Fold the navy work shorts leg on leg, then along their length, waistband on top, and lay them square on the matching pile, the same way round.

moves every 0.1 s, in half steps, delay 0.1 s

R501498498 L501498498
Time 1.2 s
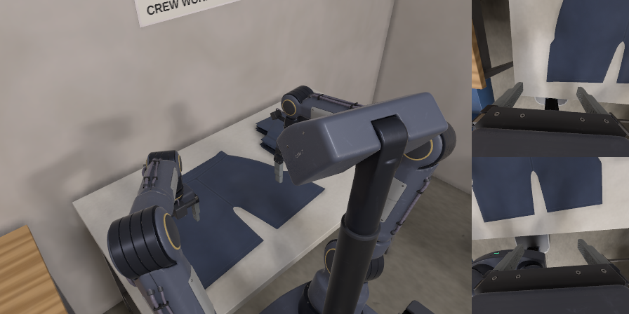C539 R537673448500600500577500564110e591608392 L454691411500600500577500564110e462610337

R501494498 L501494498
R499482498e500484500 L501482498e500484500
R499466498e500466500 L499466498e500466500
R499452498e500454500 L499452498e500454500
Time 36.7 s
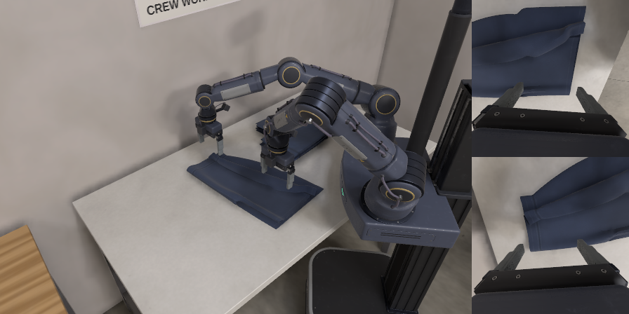C539 R467713535500600501568500426109e543635536 L528714485500600501568501427109e547603429

R503568497 L505564505
R504584499 L508582506
R502570499e489544507 L508570506
R504560499499498502500 L510558506500500500500
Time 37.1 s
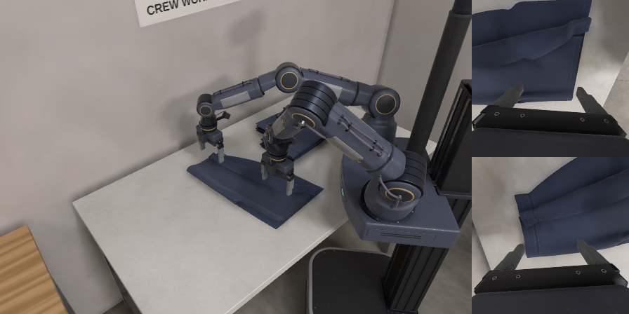C539 R467724535500600501568500426109e542641536 L529724486500600500568500426109e542608434

R504550499 L509550504
R504544499 L507546504
R504540499 L507540504e484530519
R504534501 L507534504
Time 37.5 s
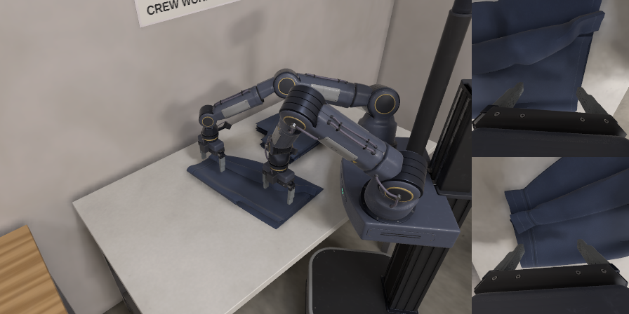C539 R467736535500600500568500427109e540647538 L530736487500600500568500426109e538615441

R504528501 L507530504
R505522503 L508522506
R505516503 L510516508
R507508504 L513508509
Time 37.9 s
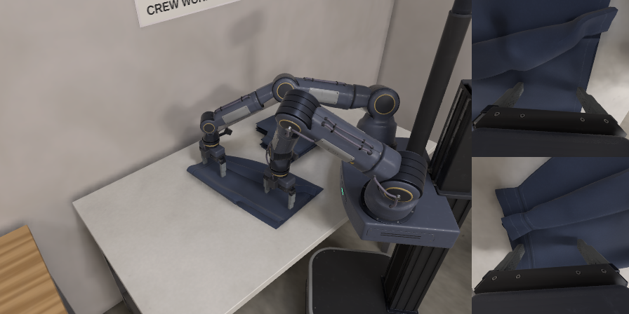C539 R468742535500600500568500427109e540651538 L531742488500600500567500426109e536619444

R512502507 L518502512
R518498514 L521498517
R521498517 L524498520
R521500517 L527500522
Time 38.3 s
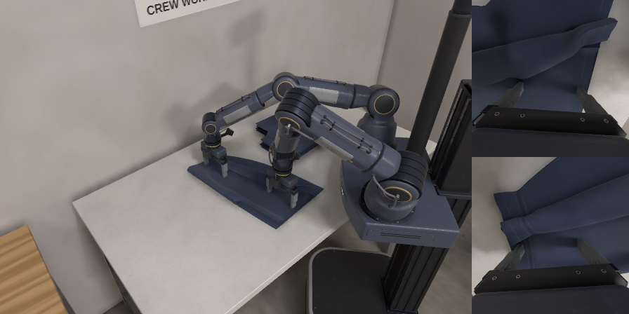C539 R469744537499600500568500427109e540649539 L534743491500600500568500426109e537619448

R521500517 L527500522
R523498516 L524500520
R521498517 L524498518
R521498515 L524498518
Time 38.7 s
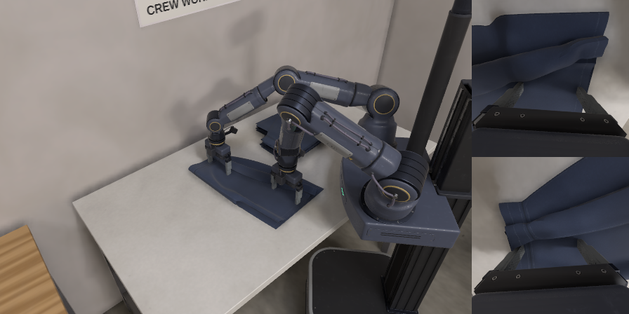C539 R473744541499600500568500427109e542645542 L539744496500600500568500426109e539619453

R521498515 L524498518
R523498516 L524500518
R521498517 L524500518
R521498517 L524500518
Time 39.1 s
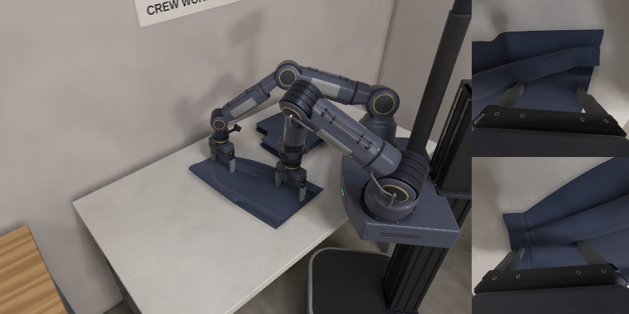C539 R477744544499600500568500427109e543641545 L544743500500600500568500426109e541619457

R521498517 L524498518
R524498518 L524498518
R523498516 L523498516
R524498518 L523500516
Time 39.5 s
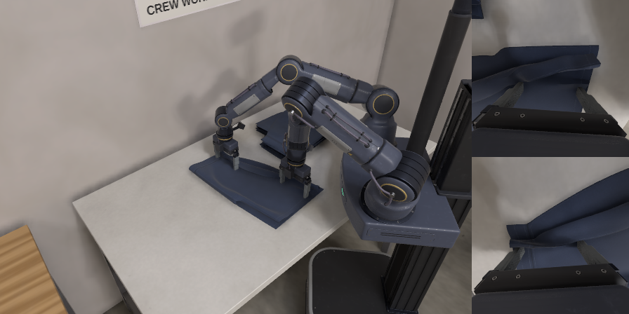C539 R481744548499600500568500427109e545638548 L548743504500600500568500426109e543619462

R524498518 L524500518
R524500520 L524500518
R521498517 L521498517
R515498510 L513498511
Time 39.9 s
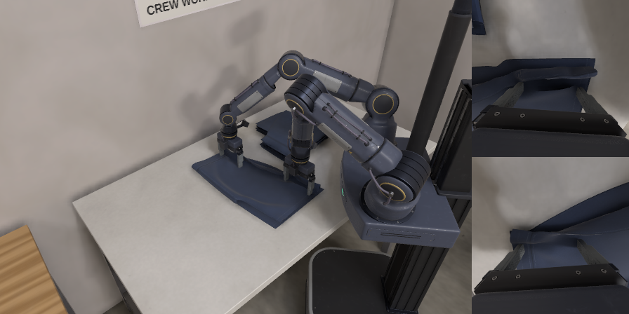C539 R486744552499600500568500427109e547634551 L553744507500600500568500426109e545619466

R507498502
hold
hold
R502498499
hold
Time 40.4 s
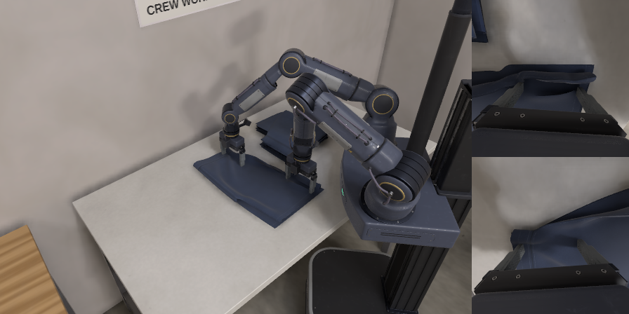C539 R487744553499600500568500427109e547633552 L554743509500600500568500426109e546619467

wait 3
R502496499 L510500506
R502492499499502498500 L518500514
R502488499 L524498518
R502486499 L524498518
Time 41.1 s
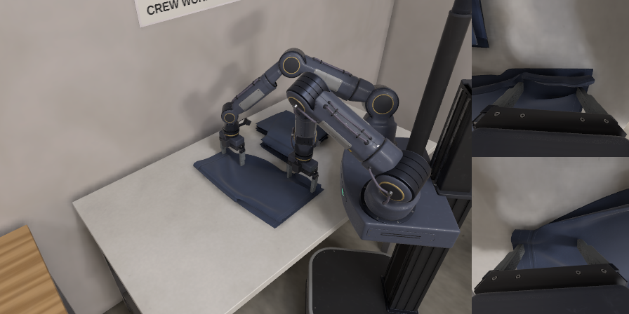C539 R487743554500600500568500427109e547633552 L556744511500600500568500426109e547619469

R501484498502500499500 L524498518
R501482498 L523498516
R501480498 L523498516
R501476498 L524498518
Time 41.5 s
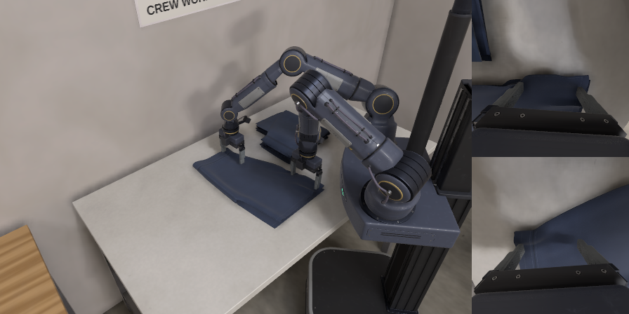C539 R487740554501600500568500426109e548632551 L560743515500600500568500426109e549620472

R499474496 L526498520
R498472494 L526496520
R498468494 L521496517
R498464494 L516494512
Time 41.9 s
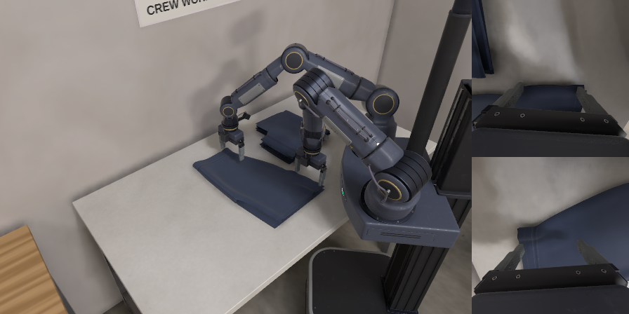C539 R487735553500600500568500427109e549629551 L565743519500600500567500426109e552620476

R496460493 L507488504
R493456491 L504478499
R491450488e506486500 L501462496
R491446488 L499452496
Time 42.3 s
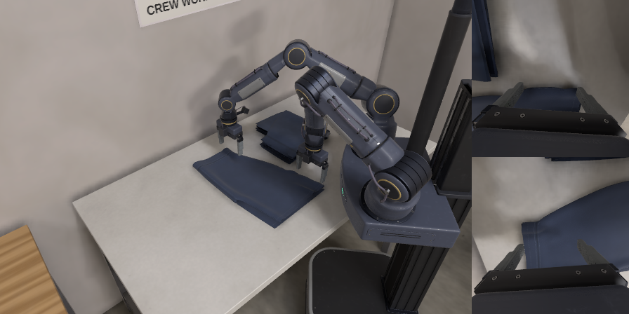C539 R486727552500600500568500427109e551625550 L567740520500600500568500426109e553619476

R491450488 L497446497
R490456486 L494446493
R491464484 L485446490
R491466482 L473444487
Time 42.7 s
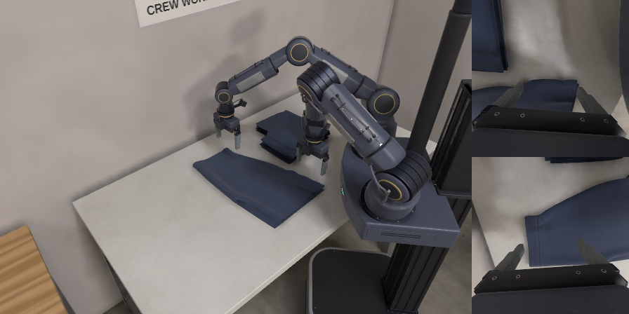C539 R483717550500600500568500426109e552621549 L565729520500600500568500426109e553613470

R493468481 L459442480
R495468481 L448438475
R496470478 L440440471
R496474478 L438444469
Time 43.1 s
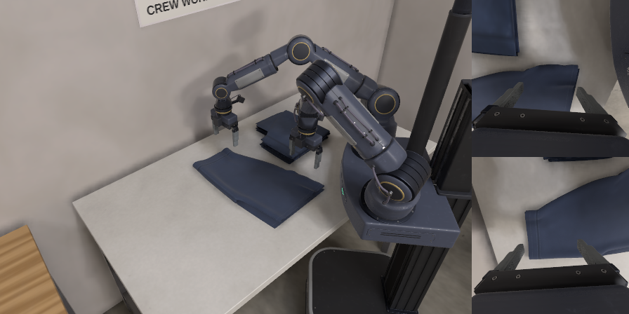C539 R482711546500600500568500427109e553619547 L556717516500600500568500426109e551607459

R496478478 L437452466
R496480478 L437458466
R497482480 L441468466
R495486483 L447476465
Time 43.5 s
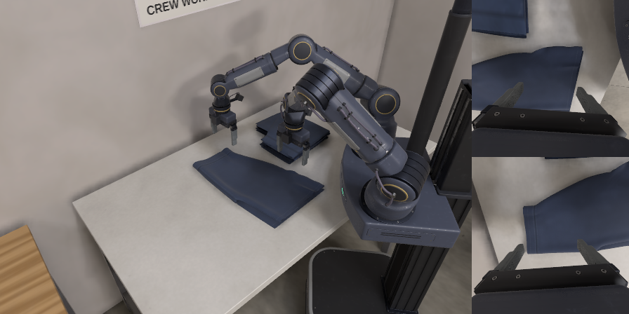C539 R481707542500600500568500427109e553618544 L543708509500600500567500426109e549604447

R496488485 L451486466
R498490484 L456490467
R498490486 L455492465
R498492486 L455492465
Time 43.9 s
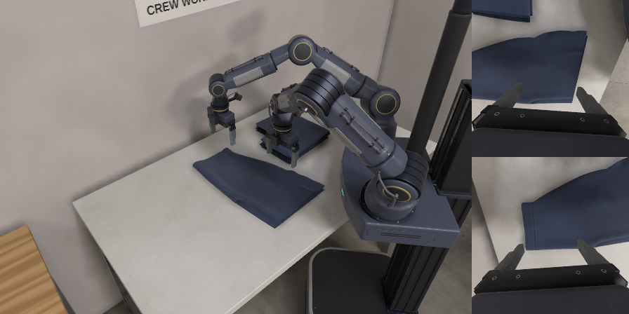C539 R479705539501600500568500426109e553618543 L533705502500600500567500426109e548603439

R497492488 L455492465
R497494488 L457494466
R497496488 L457496464
R499496488 L460498467
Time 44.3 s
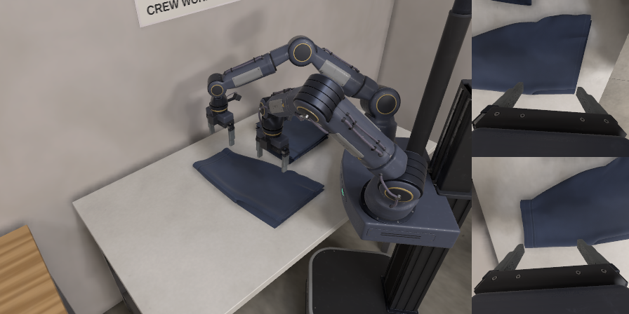C539 R478704537501600500568500426109e552618541 L524704495500600500568500426109e546604433

L473498478
hold
hold
hold
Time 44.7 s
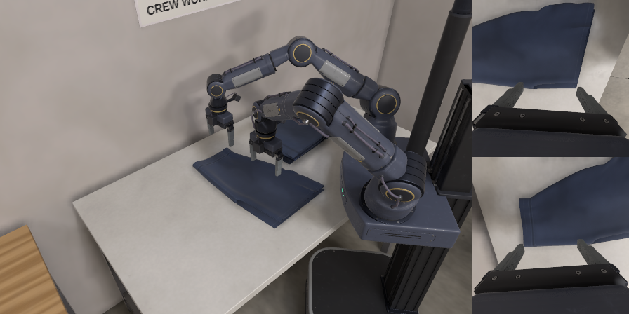C539 R478704536501600500568500426109e552618540 L519704491500600500568500426109e546604430

R516500506 L496498499
R532500512 L489500499
R547500518500502500500 L485500498
R550500517500502500497 L483502498500500500497
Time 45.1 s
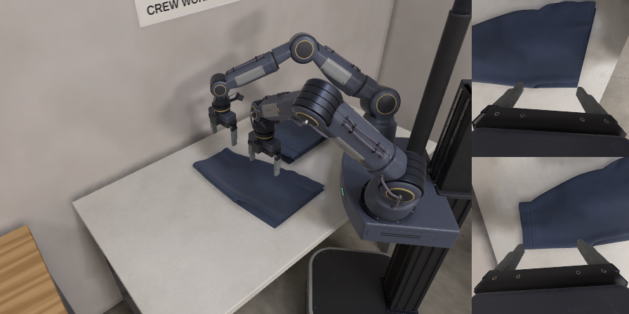C539 R482704537500600500568500426109e554616542 L517704491500600500567500426109e545605430

R554502516 L481502499e484516496
R556504516500500500495 L479504500e485518498
R560506515 L478506502
R563506512498502501500 L476508503500500500496
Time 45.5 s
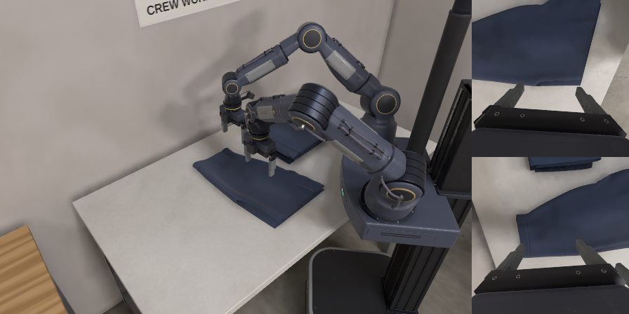C539 R493705541500600500567500426104e560608545 L513705491500600500567500426106e543607429

R562506506 L476508503
R561510502500502500496 L474510503
R561514494e525480510 L475514507501502502500
R559518488 L474516509501502502495
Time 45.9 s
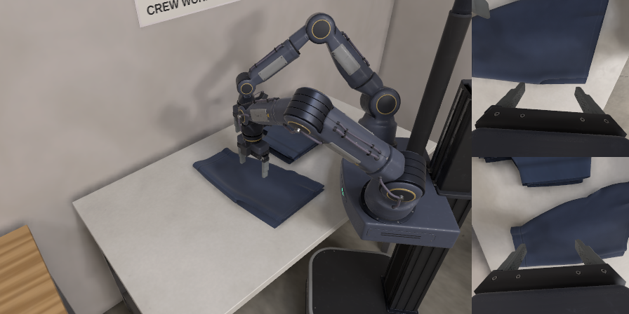C539 R505707542500600500566500425100e568602548 L508707492500600500567499426102e540611431

R565526478 L471526514
R569536471500502500495 L467538517500502500500
R569544464 L467546517
R569552462500502500500 L469552517502502499495
